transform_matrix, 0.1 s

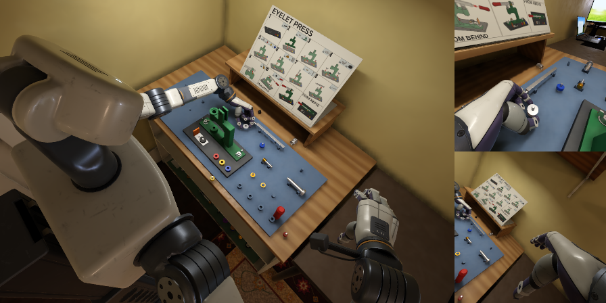R 419 -361 400, 32 12 -94, 88 32 35, 96, tips 15 -12 123, 21 106 124, 4 106 125, -13 107 122, -28 104 102. L 639 157 35, -33 -55 -76, -86 51 0, 14, tips 15 -26 124, 15 -67 125, 6 -43 74, -10 -40 66, -21 -39 60. Base. Camera 71 -276 961, 38 35 -86, 74 -67 5
right matrix: -0.345 0.881 0.323 0.419 0.939 0.323 0.122 -0.361 0.003 0.345 -0.939 0.400; gripper: 0.096; thumb: 0.015 -0.012 0.123; index: 0.021 0.106 0.124; middle: 0.004 0.106 0.125; ring: -0.013 0.107 0.122; little: -0.028 0.104 0.102
left matrix: -0.386 -0.861 -0.332 0.639 -0.658 0.509 -0.554 0.157 0.646 0.004 -0.763 0.035; gripper: 0.014; thumb: 0.015 -0.026 0.124; index: 0.015 -0.067 0.125; middle: 0.006 -0.043 0.074; ring: -0.010 -0.040 0.066; little: -0.021 -0.039 0.060
base: 0.000 0.000 0.000

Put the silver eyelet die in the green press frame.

left matrix: -0.386 -0.861 -0.332 0.638 -0.658 0.509 -0.554 0.157 0.646 0.004 -0.763 0.035; gripper: 0.010; thumb: 0.015 -0.029 0.124; index: 0.015 -0.064 0.125
